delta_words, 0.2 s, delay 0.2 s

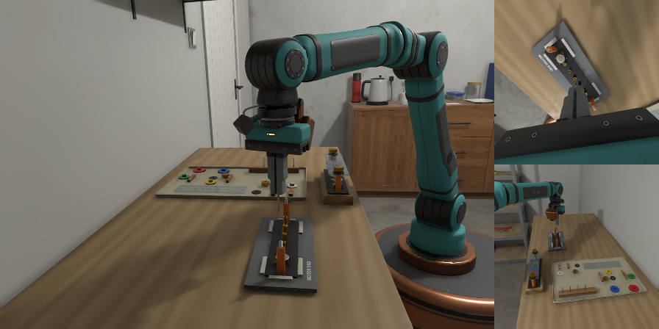R 49 222 611, 0 100 1, -86 -1 52, 3. Camera 1160, -1 27 96, 100 5 0

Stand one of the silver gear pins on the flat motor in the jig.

R right 3 down 49 near 45 tipaway 0 close 3
